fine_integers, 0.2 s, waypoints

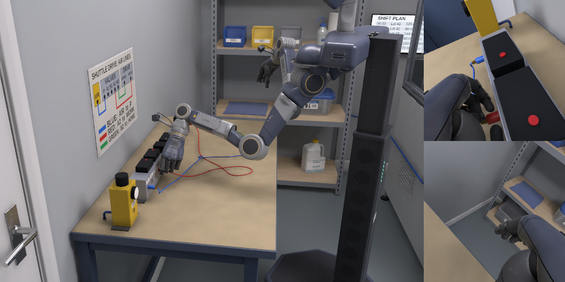R 460 -240 228, 15 14 -98, 71 -71 0, 96, tips 15 -12 123, 21 106 124, 4 106 125, -13 107 122, -28 104 102. L 516 490 34, 25 14 -96, 47 -88 -1, 10, tips 17 -29 106, 18 -65 107, 7 -44 72, -10 -40 62, -21 -39 57. Base. Camera -366 1553 725, 49 -78 -38, -85 -53 0
46016,-23959,22765,-28177,-11660,-2959,9600,1495,-1202,12307,2111,10564,12424,396,10632,12533,-1253,10668,12163,-2814,10435,10223,51579,49022,3435,-29457,-7319,-4333,1015,1664,-2928,10586,1752,-6500,10743,660,-4387,7217,-1006,-4029,6158,-2142,-3921,5733,0,0,0

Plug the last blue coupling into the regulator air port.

46035,-23966,22753,-28177,-11661,-2956,9600,1492,-1200,12307,2112,10562,12425,393,10631,12533,-1256,10666,12164,-2816,10434,10224,51554,48939,3618,-29457,-7318,-4331,963,1625,-2925,10645,1709,-6495,10717,658,-4332,7341,-1015,-3919,6437,-2142,-3921,5933,4,7,-1
